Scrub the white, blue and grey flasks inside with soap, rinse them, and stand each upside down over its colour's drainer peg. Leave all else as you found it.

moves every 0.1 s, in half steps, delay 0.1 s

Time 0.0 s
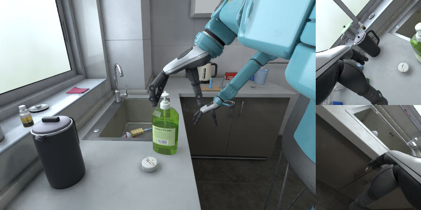C523 R564614452500600500401500515096t515488623i521606624m504606625e635511454 L509536344500600500599500485096t515512623i521394624m504394625e529495267

hold
R492496494504504505500 L492500492501500504500
R481488484509512510500 L480500479501500510500
R468470474517520516500 L465500462502500516500
R453444465524528520500 L450500447504500524500
R449418466521530517500 L444502439504500528500
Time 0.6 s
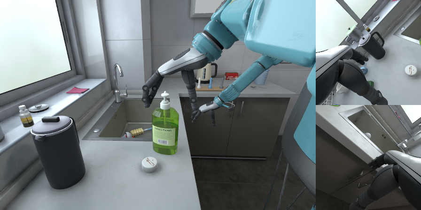C523 R559610449492599509404490525096t515488623i521606624m504606625e640517452 L503536339491600501599509485096t515512623i521394624m504394625e528496262

R456396475515526510500 L444502439504500528500
R472392489509518502500e491470511 L453502449504500522500
R487398497500508494500e513484501 L465500464502500516500
R499400504495500491500e533498491 L479500477501500512500
R510394514491492488500e546520479 L491500488
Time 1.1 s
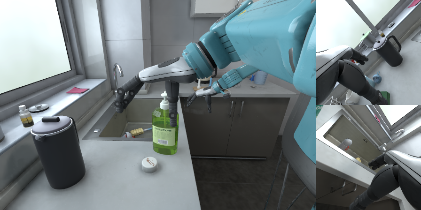C523 R551583445491598519409484539096t515488623i521606624m504606625e642518451 L490536326471596504595529486096t515512623i521394624m504394625e530498247

R518386520488486487500e544524478
R527382522487482489500
R535386522487478491500 L498500501
R539394522486478494500
R539406520486478495500 L500500500
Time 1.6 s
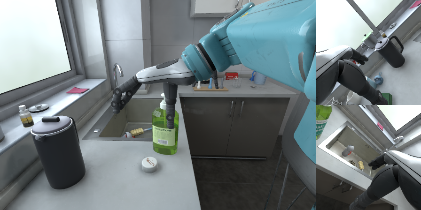C523 R558553449498600508403496526096t515488623i521606624m504606625e653521446 L490536325470595505594531486096t515512623i521394624m504394625e530499245

R531426516489482497500
R522450513491488498500
R510474508
hold
R499500502499500498500
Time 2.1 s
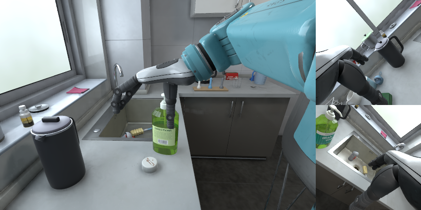C523 R564539452499600500401499515096t515488623i521606624m504606625e653522445 L490536325470595505594530486096t515512623i521394624m504394625e530499245

hold
hold
R500500500
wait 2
L500498500
Re499504502 Le498498501
R500498500e495510504 Le496502501
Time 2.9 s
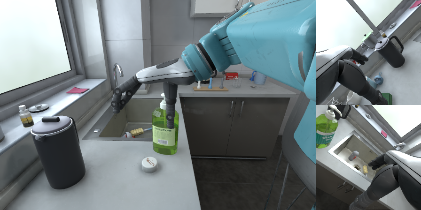C523 R564539452500600500401500514096t515488623i521606624m504606625e653521446 L490536325470595505594530486096t515512623i521394624m504394625e530499245

Re491516505 Le496508501
Re489518505 Le496510501
Re489522505 L500498500e494514502
Re485524506 Le494516502
Re483526507 Le494516502
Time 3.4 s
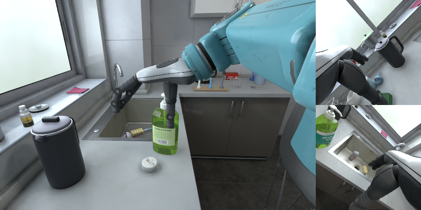C523 R564539452500600500401500514096t515488623i521606624m504606625e651525447 L490536325470595505594530486096t515512623i521394624m504394625e529501245

R500498500e483524507 L500498500e492516502
Re484524509 Le492518502
Re480528510 Le490520503
Re476532511 Le490522503
Re474532511 Le491522505
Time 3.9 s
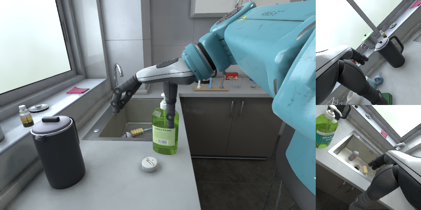C523 R564539452500600500401500514096t515488623i521606624m504606625e646533449 L490536325470595505594530486096t515512623i521394624m504394625e527506245

Re474530509 Le489522505
Re474528509 Le491522505
Re477522508 Le491520505
Re477522508 Le491518505
R500502500e475524509 Le491520507
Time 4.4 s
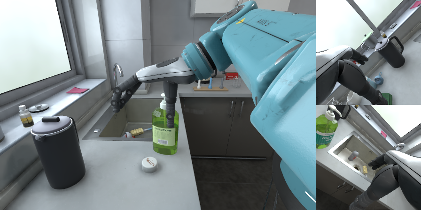C523 R564539452500600500401500514096t515488623i521606624m504606625e640540451 L490535325470595505594531486096t515512623i521394624m504394625e524511247

Re475522509 L500500500e491518507
Re474522509 Le491520507
R500502500e472522510 Le491520507
Re469522508 Le489518507
Re473520507 L500500500e491518507
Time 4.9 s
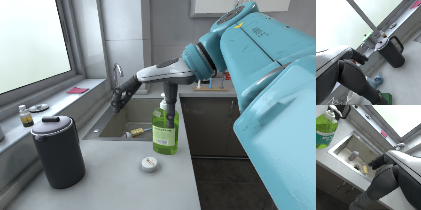C523 R564539452500600500401500515096t515488623i521606624m504606625e633546454 L490536325470595505594530486096t515512623i521394624m504394625e522517248

R500500500e479514506 Le493514506
Re487508504 L500502500e495510504
R500502500 Le497506503
hold
hold
